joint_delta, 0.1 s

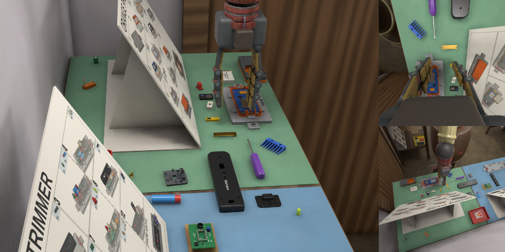R joints 40 17 35 100 -1 29 -116, 415 -322 873, -1 0 -100, 97 -23 -1, 54. Torso joints 243. Base. Camera 839 571 1418, -29 -80 -53, -94 33 2

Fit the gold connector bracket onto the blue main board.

R462515503489509493530501 B500500500
